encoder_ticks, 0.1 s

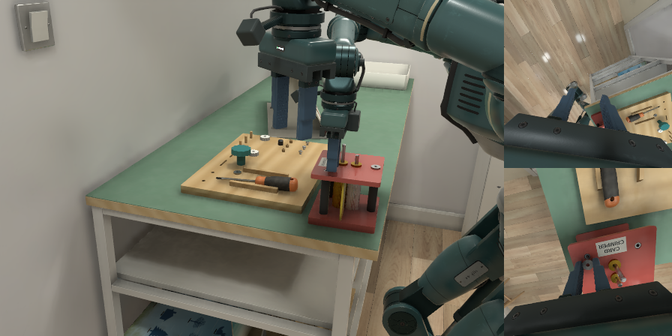R joints 101 8 -99 101 -81 81 97, 368 46 934, 0 0 -100, -10 -99 0, 19. L joints 130 63 -109 98 -69 105 78, 423 345 1105, 0 -1 -100, 69 -73 0, 46. Torso joints 356. Base. Camera 351 989 1310, 18 -90 -39, -98 -20 1
3194,2137,924,3192,1131,2969,3153,19,3530,2761,813,3162,1257,3239,2940,46,356,0,0,2048

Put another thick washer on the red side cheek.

3191,2139,922,3185,1130,2969,3144,11,3530,2761,813,3162,1257,3239,2940,46,356,0,0,2048
